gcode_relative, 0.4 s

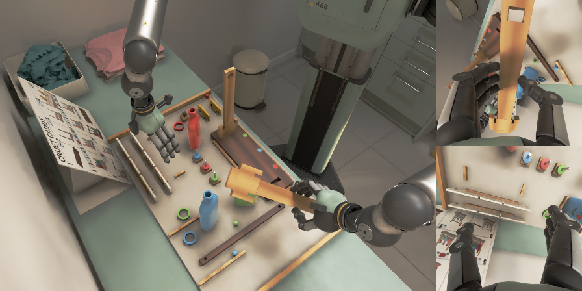R 627 -300 194, 1 0 -100, 0 100 0, 126, tips 0 -75 145, 23 74 147, 0 74 147, -23 74 147. L 566 152 221, -23 -66 -72, 85 23 -48, 30, tips 0 24 144, 23 -24 146, 0 -24 146, -23 -25 146. Base. Camera 978 204 949, -48 -36 -80, -59 81 -1

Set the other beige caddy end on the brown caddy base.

T2 G91 G1 X-24.9 Y9.7 Z8.3 A2.3 B22.2 C18.2 S15.5
